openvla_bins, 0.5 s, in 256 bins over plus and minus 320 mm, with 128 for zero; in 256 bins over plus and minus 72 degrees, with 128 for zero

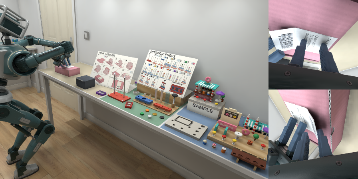R -704 -243 1764, -1 31 95, -43 86 -28, 18. L -675 -254 1831, 37 92 10, 53 -30 79, 28. Base. Camera 600, 7 -92 -39

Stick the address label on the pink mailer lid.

123 122 109 128 128 128 92 122 126 117 128 128 128 67 128 128 128
